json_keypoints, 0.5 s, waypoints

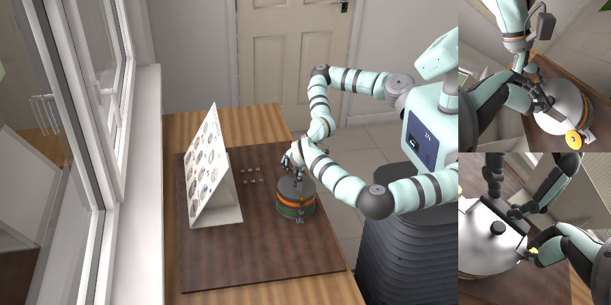R 455 -179 928, 0 0 -100, 99 -16 0, 9, tips 16 30 103, 19 47 103, 6 57 105. L 460 -92 978, 0 -1 -100, 5 100 -1, 16, tips 13 -26 105, 20 -56 106, 6 -54 106. Base. Camera 817 1013 1954, -8 -79 -61, -99 14 -4
{"right": {"points": [455.1, -179.3, 1047.7, 440.5, -177.0, 927.7, 469.4, -181.6, 927.7], "thumb": [15.9, 29.8, 102.8], "index": [19.4, 46.6, 103.5], "middle": [5.9, 56.8, 105.2]}, "left": {"points": [460.5, -91.4, 1098.2, 461.2, -74.2, 978.0, 459.5, -110.3, 978.3], "thumb": [12.9, -26.0, 104.7], "index": [19.9, -55.6, 106.1], "middle": [5.9, -53.8, 105.6]}, "base": [0.0, 0.0, 0.000]}

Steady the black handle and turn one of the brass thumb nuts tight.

{"right": {"points": [456.4, -181.6, 1047.0, 445.9, -180.2, 927.0, 465.9, -184.2, 927.0], "thumb": [15.4, 50.9, 94.2], "index": [17.5, 38.5, 100.7], "middle": [4.4, 39.3, 99.3]}, "left": {"points": [460.9, -91.4, 1087.1, 461.7, -70.8, 967.1, 459.8, -111.4, 967.0], "thumb": [15.0, -19.9, 105.6], "index": [20.0, -53.5, 106.0], "middle": [4.9, -53.6, 105.6]}, "base": [-0.1, -0.1, 0.000]}
